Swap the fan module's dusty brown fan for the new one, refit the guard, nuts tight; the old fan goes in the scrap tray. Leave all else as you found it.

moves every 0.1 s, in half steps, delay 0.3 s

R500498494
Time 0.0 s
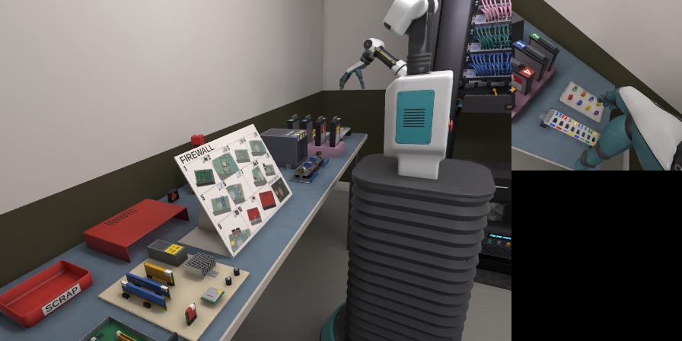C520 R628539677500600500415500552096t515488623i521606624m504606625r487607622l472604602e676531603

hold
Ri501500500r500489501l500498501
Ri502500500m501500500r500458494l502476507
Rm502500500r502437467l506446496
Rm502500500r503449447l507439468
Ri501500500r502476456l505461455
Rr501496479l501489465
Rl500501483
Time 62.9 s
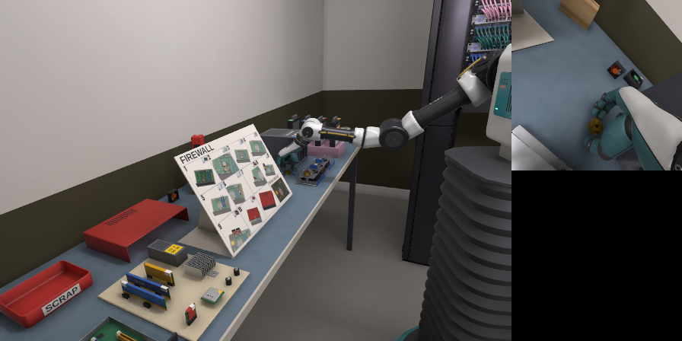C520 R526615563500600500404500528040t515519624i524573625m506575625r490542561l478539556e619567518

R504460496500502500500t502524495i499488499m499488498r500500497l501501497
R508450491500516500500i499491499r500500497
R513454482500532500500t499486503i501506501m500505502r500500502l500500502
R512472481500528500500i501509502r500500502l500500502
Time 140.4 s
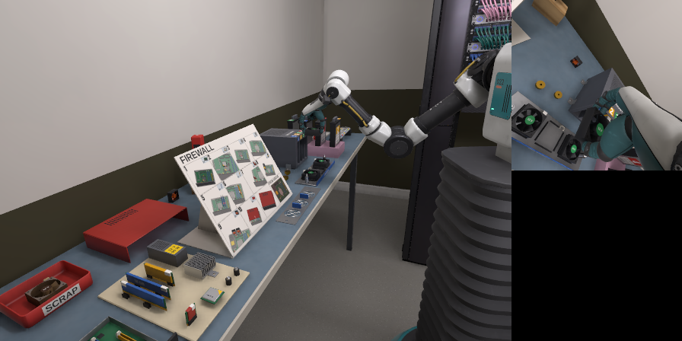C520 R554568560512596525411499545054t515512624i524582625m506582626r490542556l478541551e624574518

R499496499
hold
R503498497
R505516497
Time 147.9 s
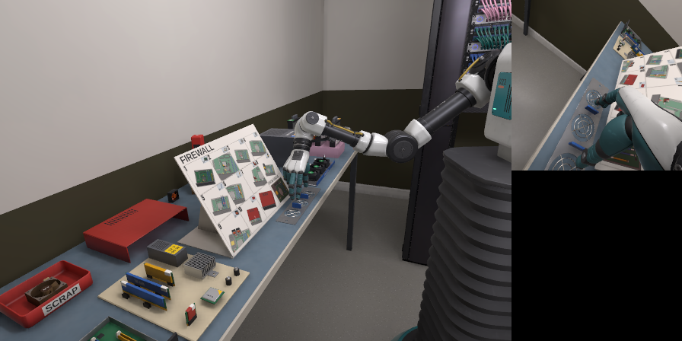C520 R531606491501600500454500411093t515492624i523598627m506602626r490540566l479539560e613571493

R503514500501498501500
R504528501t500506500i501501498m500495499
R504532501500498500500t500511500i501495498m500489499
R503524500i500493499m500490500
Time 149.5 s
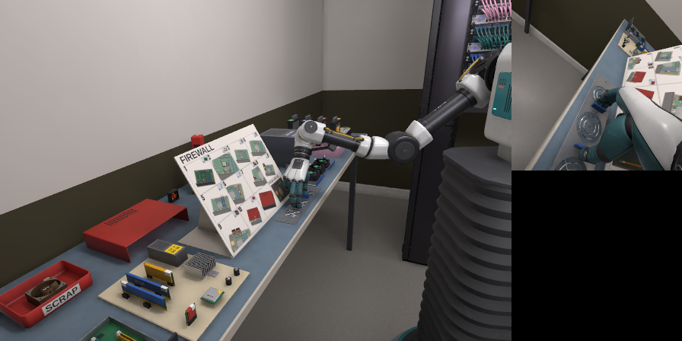C520 R531611491500600500455500411077t515501625i524594626m506594625r490540560l479540554e614572493

R531430576
R541446604r499501499l500501498
R546462619
R549476625
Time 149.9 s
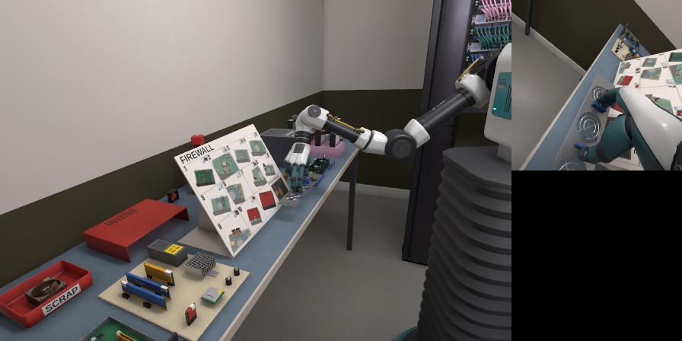C520 R534597501500600500455500411077t515501625i524594626m506594625r491541557l479541552e614571500

R548486623t503538496r500502499
R548494623
R549502625
R551508623500502500500
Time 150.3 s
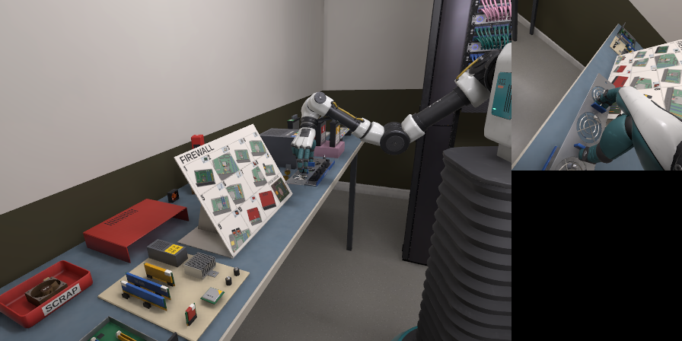C520 R544592526500600500455500411077t515501625i524594626m506594625r490542556l478542551e621569520

R548514621
R541522604
R531526576
R521526546
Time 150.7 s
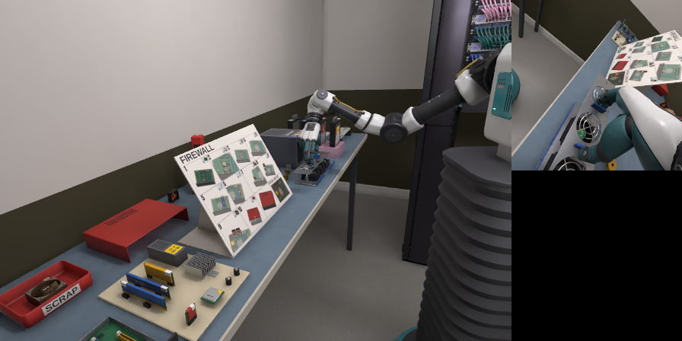C520 R553594552500600500454500411077t516501625i524594626m506594625r490543556l478542551e628564537

R511522521
R504514504
R503504497
hold
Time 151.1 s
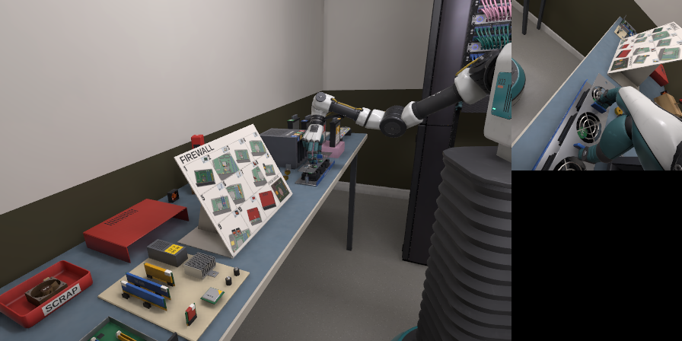C520 R558600564500600499454499411077t516501625i524594626m506594625r490543556l478542551e630560541

hold
R503496500
R503498503501498501500
R503498503501496501500
R503496500
R501498499t501538496
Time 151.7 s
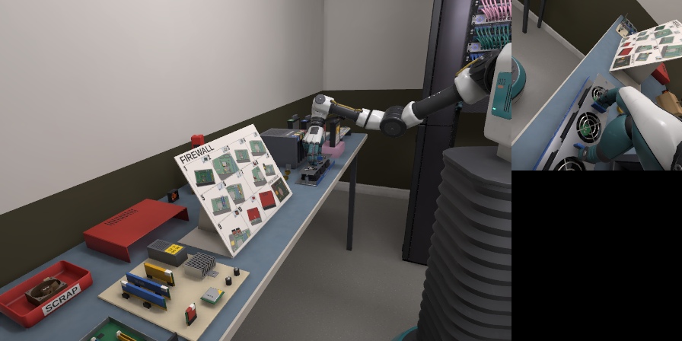C520 R558602564500600500454500411077t516501625i524594626m506594625r490543556l478542551e630560541

R503502497
R503506497
R503508497
R503510497
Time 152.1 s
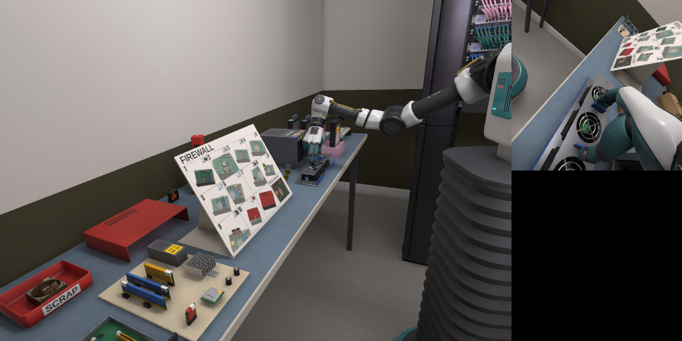C520 R558602565499600500456500410077t516501625i524594626m506594625r490543556l478542551e629560541

R501496499500500500500
hold
hold
hold
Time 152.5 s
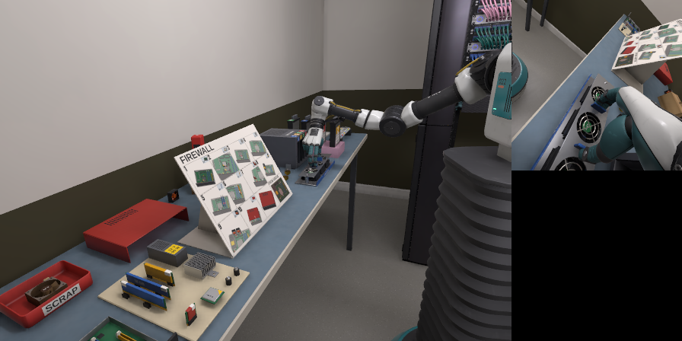C520 R558604565500600502456502410078t515501625i524594626m506594625r490543556l478542551e629560540

hold
hold
hold
R503490497496500502500
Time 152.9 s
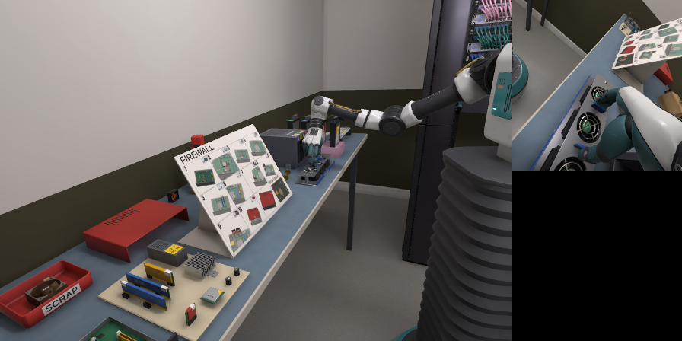C520 R558603565500600502456502410078t515501625i524594626m506594625r490543556l478542551e629560540

R503484497
R503486497
hold
hold
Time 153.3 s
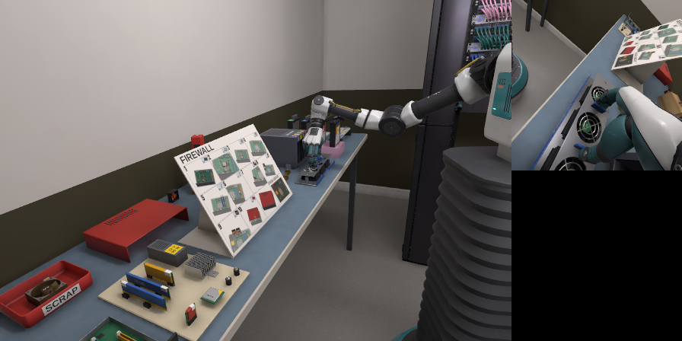C520 R558602565500600500456500410078t515501625i524594626m506594625r490543556l478542551e629560541

hold
R504496496500502500500
hold
hold
R503498497
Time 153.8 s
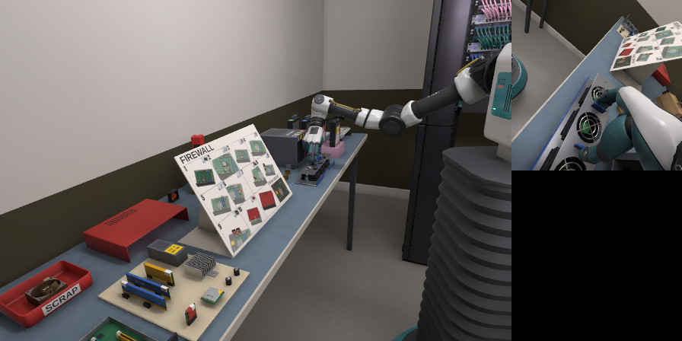C520 R558602565500600500455500411078t515501625i524594626m506594625r490543556l478542551e629560541

R501502496
R501506496
R503506497
R503508497
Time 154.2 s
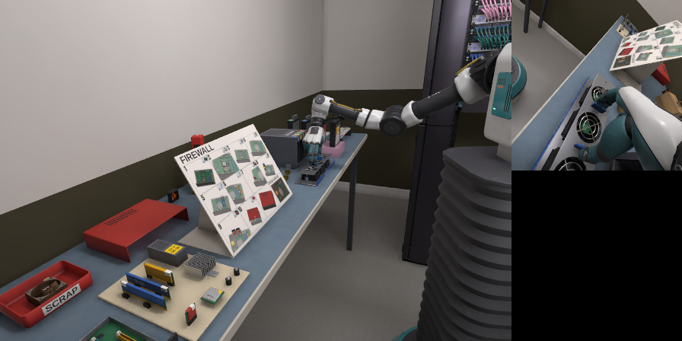C520 R558602565500600500455500411078t515501625i524594626m506594625r490543556l478542551e629560541

R503508497
R503506497
R501502499
R503502497
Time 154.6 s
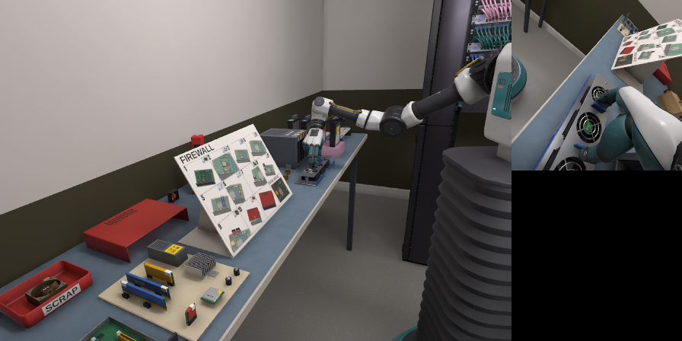C520 R558605564500600500455500411078t515501625i524594626m506594625r490543556l478542551e629560540

R503502497
hold
R503504497500500500500
hold
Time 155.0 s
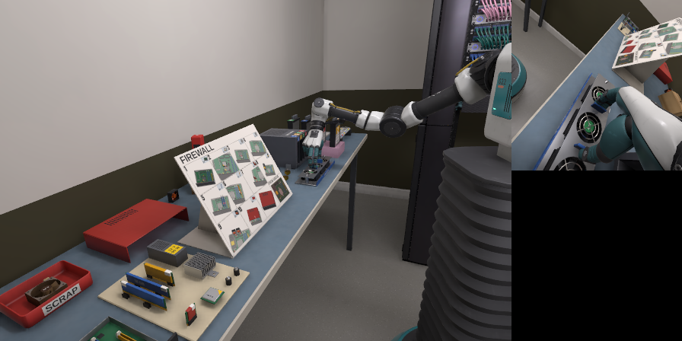C520 R558605565499600500455500411077t515501625i524594626m506594625r490543556l478542551e629560540

R501496499
R503496497
hold
hold
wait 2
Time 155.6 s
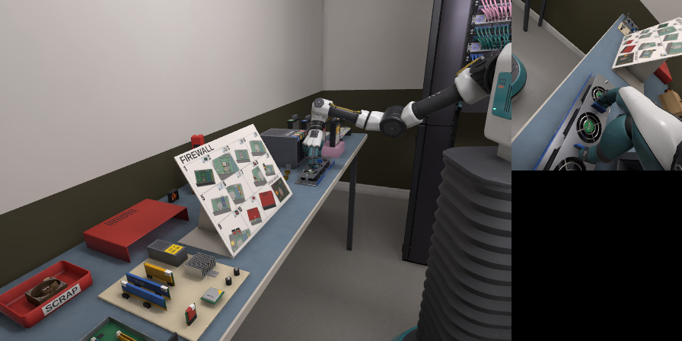C520 R558605565500600500455500411077t515501625i524594626m506594625r490543556l478542551e629561540

Rt502531498i499484501m499484498
Rt501512501i500494501m500494500
Rt500499500i500501500m500501500
Rt500497500i500503500m500503500
Rt500496500i500505500m500505500
Rt500494500i500507500m500507500r500499502l500499501
Ri500504500m500505500r500498506l500498505
Rr500498504l500498504
Rr500498506l501499506
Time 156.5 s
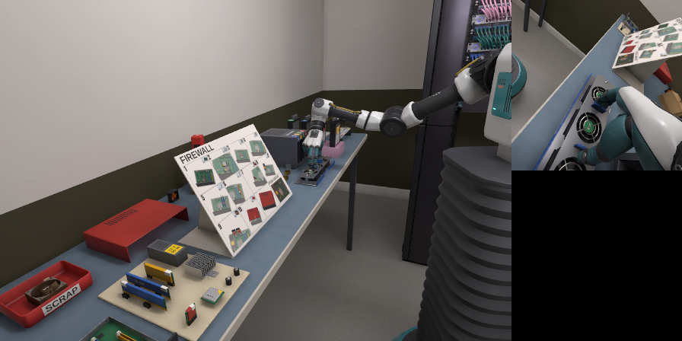C520 R558605565500600500455500411087t515496625i524599626m506598625r490543556l478542551e629561540

R503494497r500499505
R503492497r500499505l501500504
R503478497r500500502
R503462497500502500500r500500501
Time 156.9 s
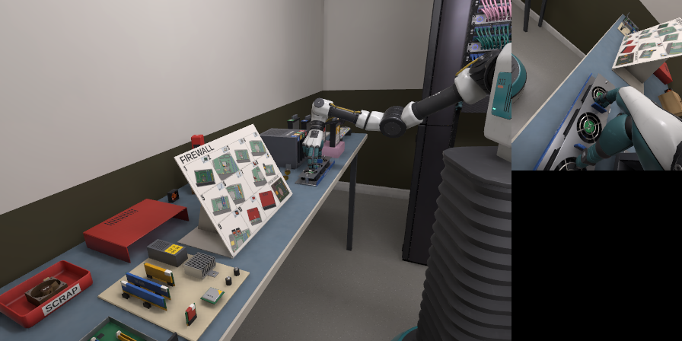C520 R558605565500600500455500411094t515492624i524601626m506602625r490541562l478539556e629561540

R504456490500516500500
R507462480500534500500t500504500i500496500m500495500
R500470473500556500500t500511500i500489500m500488500
R486476471500574500500t500511500i500489500m500488500
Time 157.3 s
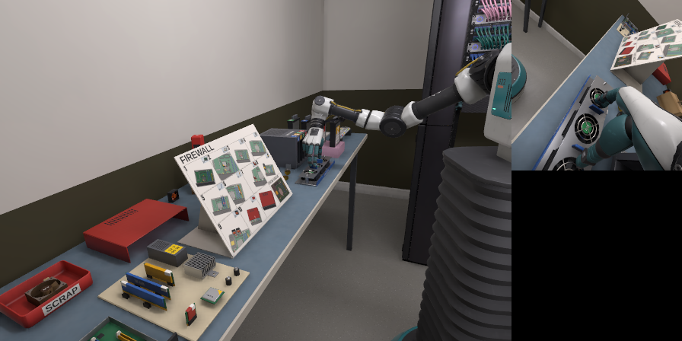C520 R558601565499600500453500412094t515492624i524601626m506602625r490540566l479539559e631561542

R465486476499582501500t500510499i500490499m500488500
R447496485499584501500t500511500i500490500m500488500
R428504497500584500500t500512500i500489500m500488500
R412510505500584500500t500512500i500488500m500488500
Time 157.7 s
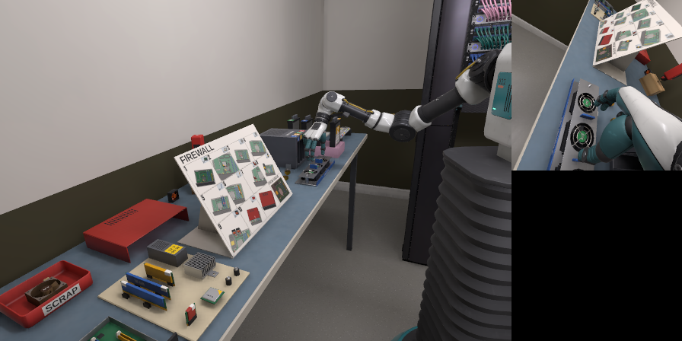C520 R556596560500600501421500438072t515503625i524590626m506590625r490540566l479539559e642569542

R404520514500576500500t500510500i500494500m500495500
R407532516500566500500t500502500i500494500m500496500
R427538515503546500500t500502500
R452540508503528500500t500502500m500498500
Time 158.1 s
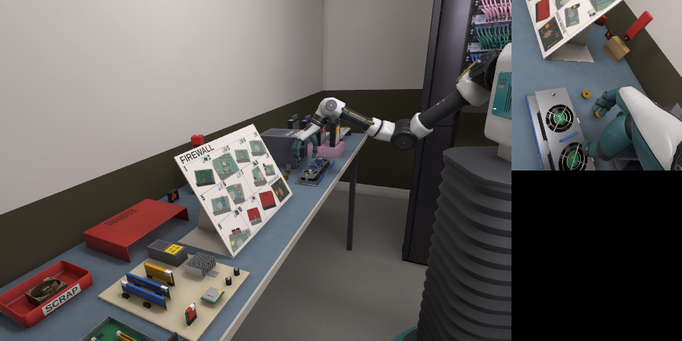C520 R541597560500600500400500492045t515516624i524577626m506576625r490540566l479539559e631573529

R478532504503514500500t500513498i499493499m500493499r500500498l500500498
R492524500t500503500i500498500m500498500r500500501l500499500
R499512499t500498500i500501500m500501500r500500501l500500501
hold
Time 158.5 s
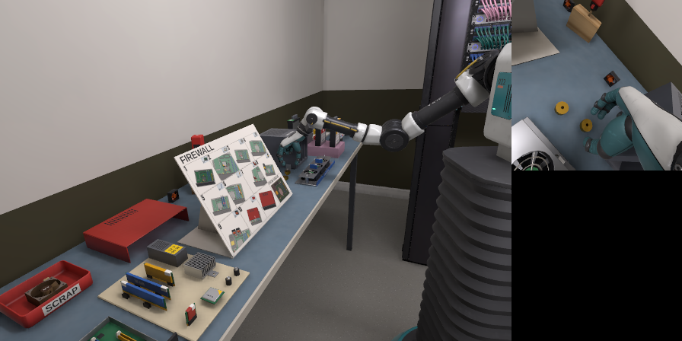C520 R527605563500600499402500521037t515520624i524573626m506573625r490540566l479539559e620568521

hold
Rt500499500i500501500
hold
R503502500
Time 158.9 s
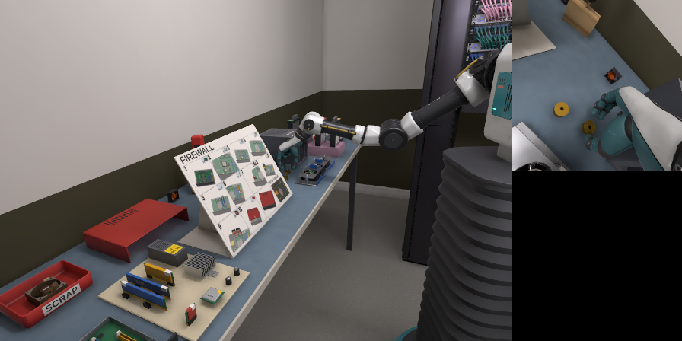C520 R527608563500600500403500522036t515521624i524572625m506573625r490540566l479539560e620568521

R503514500
R503522500500502500500t500510500i500495500m500490500
R503522497
R503514497t500505500i500495500m500495500
Rt500503500i500494500m500497500
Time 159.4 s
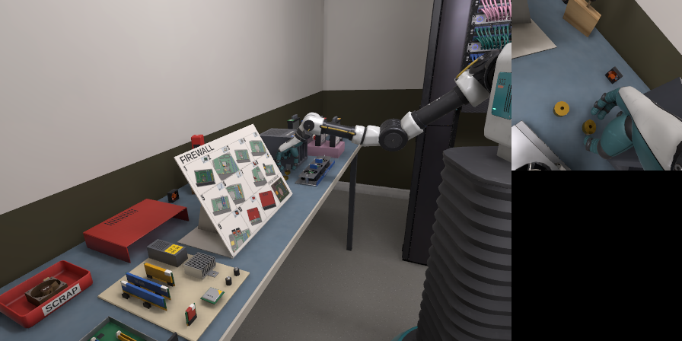C520 R527611564500600500403500522037t515521624i524573625m506573625r490540566l479539560e620568521

Ri500498499
Rt501510497i499496499m500494498r500500498l500500498
Rt501518494i499494498m500491496r500500497
Rt501520493i499492498m500490496l501500497
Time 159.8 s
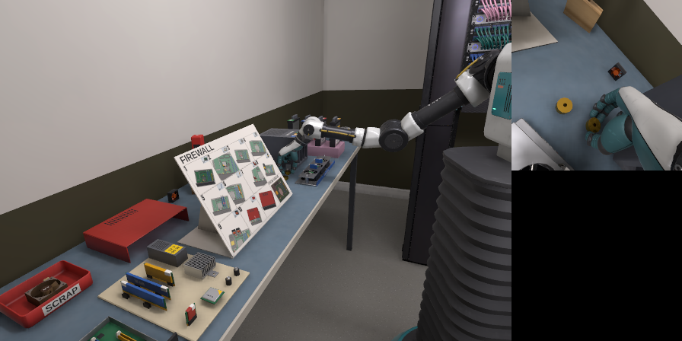C520 R527613564500600500403500523022t515528625i524565626m506565626r490540566l479539560e620569520

Ri499491497m500488495r500500497
R501494499t500512497i499494499m500491497r500500497l501501497
R503480497r500500497
R505462491500498500500i499495499r500500497l500500498
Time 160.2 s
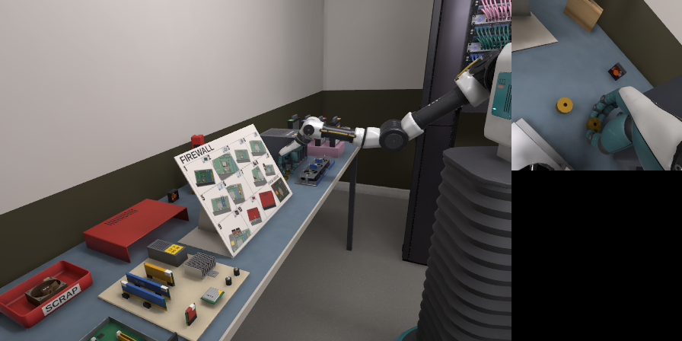C520 R527614564500600500403500523018t516531624i524564625m506564625r490540564l479539557e620569520

R511448472500496500500m499492497r500500497l500500498
R520444451500494500500
R533450436500490500500i499496498r500501497l500501498
R547456435500484500500t500514496l500501498
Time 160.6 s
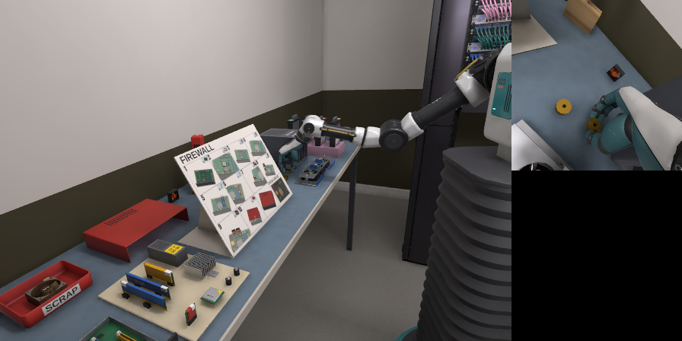C520 R527609563500600500403500522019t516530624i524564625m507564625r490540560l479540554e621570520

R560468451500482500500t500515495i499495498m500491496
R568476475500482500500t501518494i499493498m500489496r499501499l500501499
R574484507499482499500t501519493i499492498m500489495
R577488534499480499500t501520493m500488495r499502499
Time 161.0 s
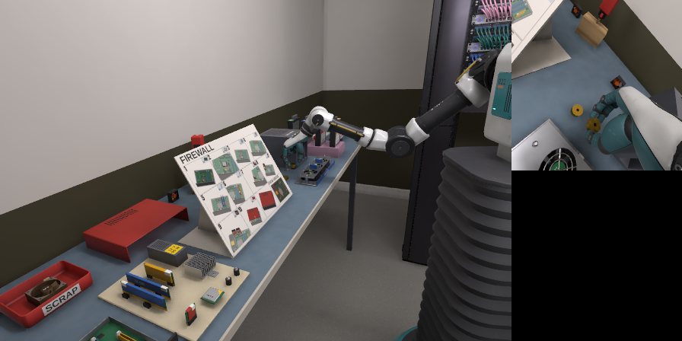C520 R534600551500600501401500514019t516530624i523564624m506564625r490541557l478541552e629578519

R579492562499480499500
R581494583500482500500
R579496600500484500500
R574500606499486501500
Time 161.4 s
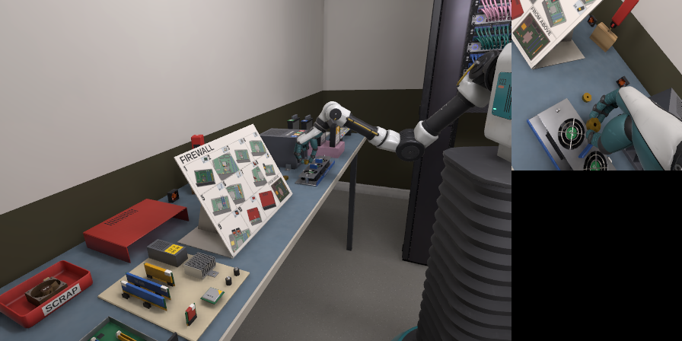C520 R549598554500600501400500501018t516531624i523564625m507564625r490542556l478542551e645579532

R567502611499488499500t500513496i499495498m499491496
R560504607499490499500t500514496i499495499m499490496
R546506590500492500500
R533508568t500517495i499494498
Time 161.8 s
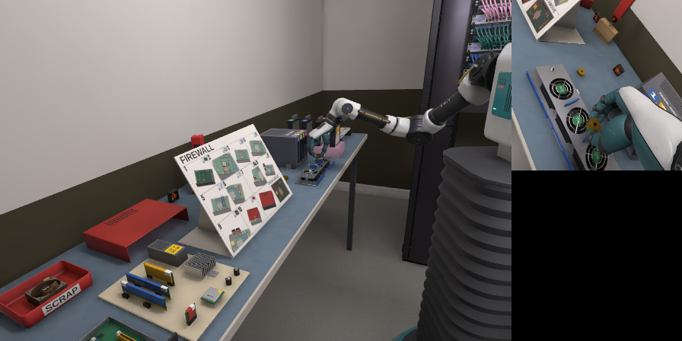C520 R564598575500600500400500490018t516531624i523564625m507564625r490543556l478542551e663566553

R521510540500498500500t500515495
R510510519500498500500t500513497i500496499m500491497
R505506507t500513496
hold
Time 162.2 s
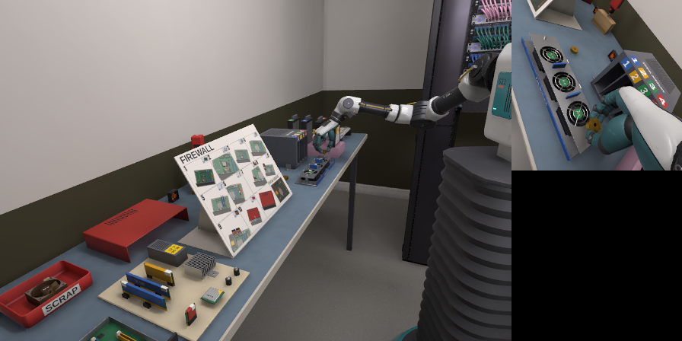C520 R573600592500600500401500486018t515530624i523563625m506564625r490543556l478542551e666558558

hold
R501496496t500512497
Rt500511497m499491496
hold
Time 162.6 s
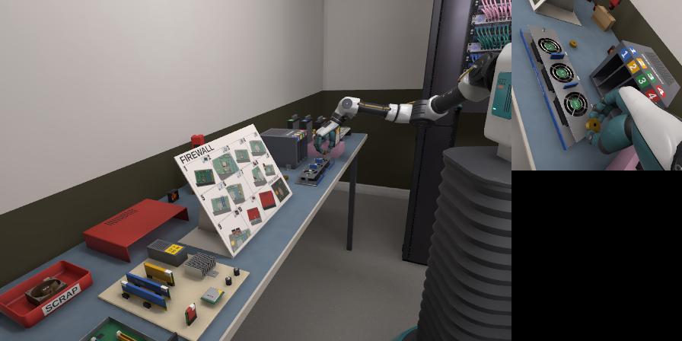C520 R574602594500600500401500485018t515530624i524564625m506564626r490543556l478542551e666558558

R500498497i499497499m500492497
R500500497
R500502497
R500504497
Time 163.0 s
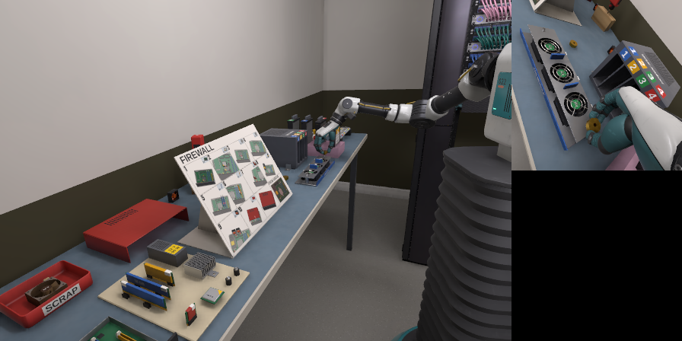C520 R574602594500600500401500485019t515530624i524563625m506564625r490543556l478542551e665559558

R501504496
R503502497
R503500497
R501500499
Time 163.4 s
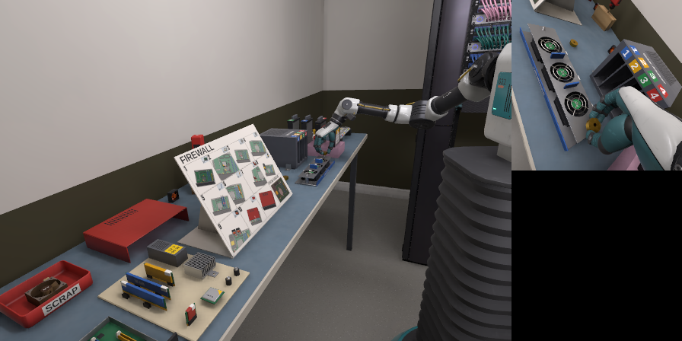C520 R573603594500600500401500485019t515530624i524564625m507564626r490543556l478542551e665559558

hold
R503498497t501513496i500496499m499491496
hold
hold
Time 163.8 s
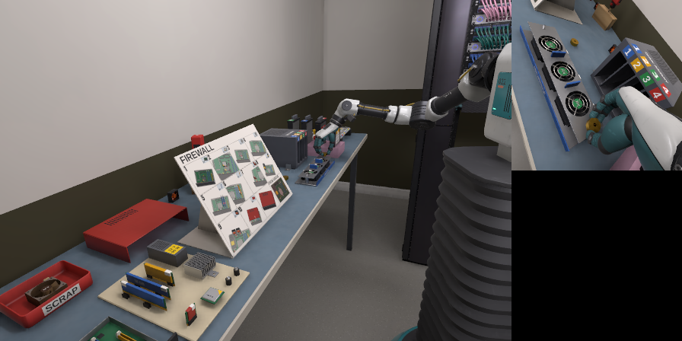C520 R573604594500600500401500485019t515530624i524564625m507564626r490543556l478542551e665560557

R501498499500514500500t501516496i499494499m500489496
R501496499500530500500t501518494i499493498m500488495
R503496497500554500500t502520494i498492498m499487495
R504498498500572500500t501517494i499494498m499489495
R504498498501584501500t501514496i499496499m499490496
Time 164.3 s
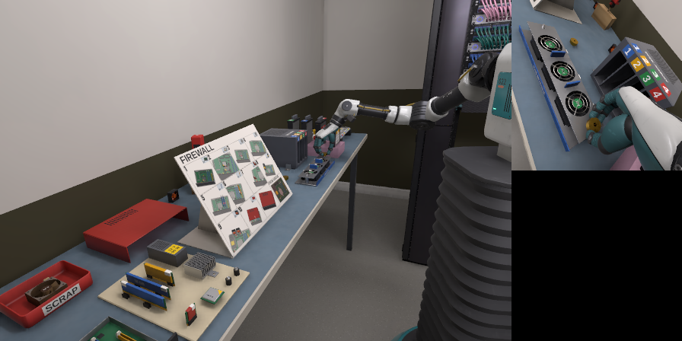C520 R573604594500600500400500491018t515530624i524563625m506564625r490543556l478542551e667560557

R503498500500590500500i499495498
R501498499500596500500i499494498
R503498500501608499500t499513496
R503498500501616499500t499516495i499493498m500489496
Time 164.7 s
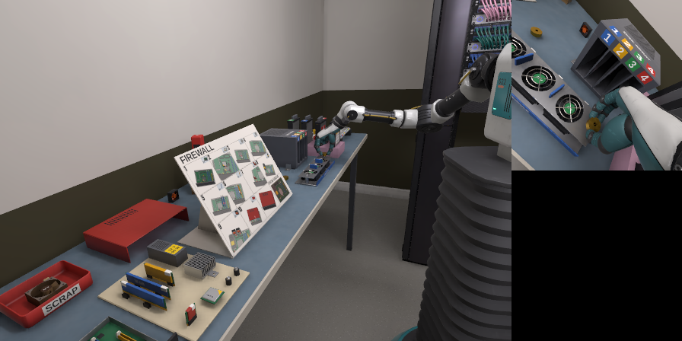C520 R574604594499600500408499540018t516531624i524564625m506564625r490543556l478542551e670567553

R503496500501616499500
R503496500501616499500
R506498500501616499500
R506496500501614499500t498515496i499495499m500491497
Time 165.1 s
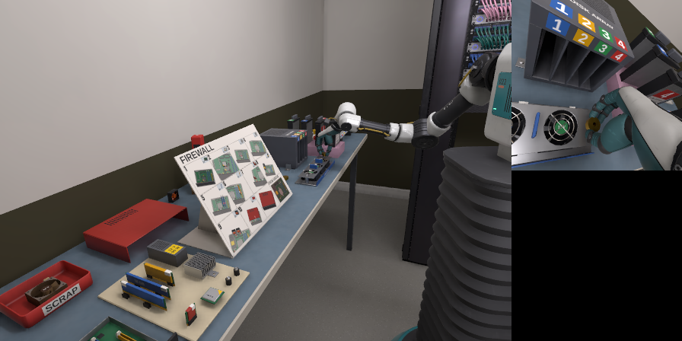C520 R573604594499600499461500592018t517531624i524564625m506564625r490543556l478542551e653578538

R506496500501610499500t498516495
R506496500501596499500t499511497i499497499m500494498
R507496498500570500500t500503499i500500499m500499499
R507496498500540500500t501499500i500502500m500502500
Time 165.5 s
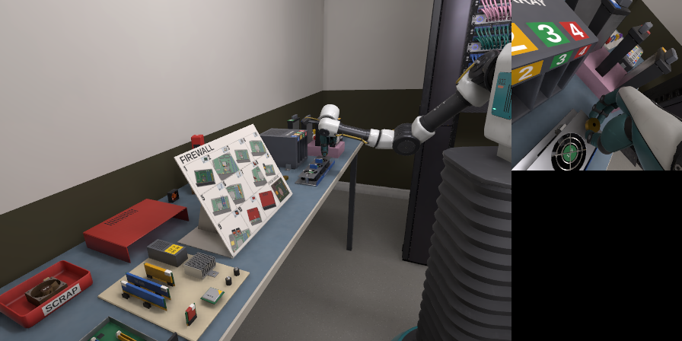C520 R573604594499600500540500592018t516529625i524563625m506563625r490543556l478542551e629571529

R507496498500504500500t501497500i500504500m500504500
R504498498500470500500t501495500i500507501m500508500r500500501l500500501
R503498500500436500500t499495500i500507501r500498504l501498503
R501496499500410500500t498496499i500504500r500499503l500499503
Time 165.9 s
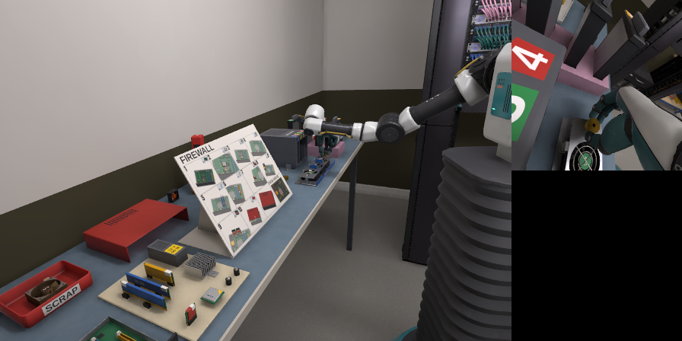C520 R574604594500600500575500567022t516527625i524564624m506564625r490543556l478542551e621564528

R501496499500392500500t498498500r500498506l501498505
R501496499500384500500t499500500i499500500l500499503
R500496497500384500500r500500504l500500503
R500496497501386501500r500500502l500500502
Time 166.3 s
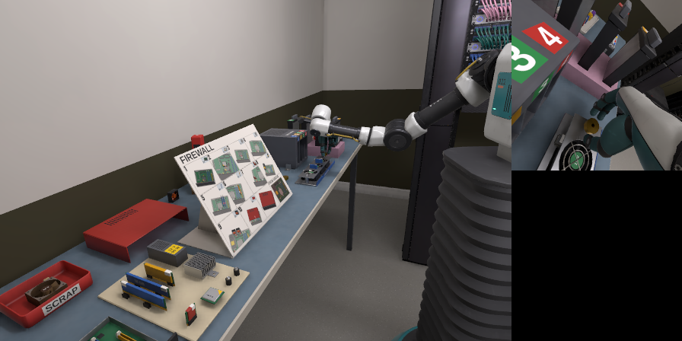C520 R574604594500600500535500594034t516522624i524571625m506571625r490541559l478541554e636576530

R500496497500384503500r500500502
R501494496499382501500t500506500i500496500m500495500r500500502l501499502
R501494496499390501500r500500502
R500494497499402501500i500496500m500495500
